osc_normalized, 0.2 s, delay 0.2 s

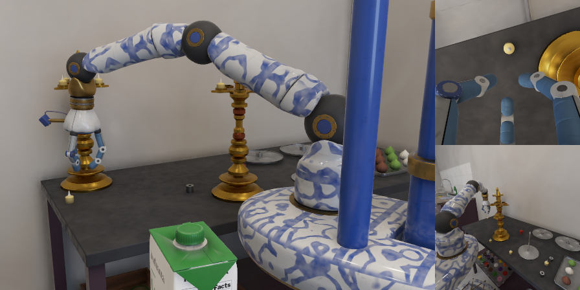R 673 180 108, 8 2 -100, 41 -91 1, 33, tips 0 -24 146, 22 13 147, -21 12 147. Base. Camera -339 850 443, 62 -75 -24, -77 -64 0

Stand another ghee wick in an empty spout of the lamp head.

[0.026, 0.025, -0.026, 0.002, -0.006, 0.019, 0.54, 0.000, 0.000, 0.000, 0.000, 0.000, 0.000, 0.000, 0.000, 0.000, 0.000, 0.000, 0.000]
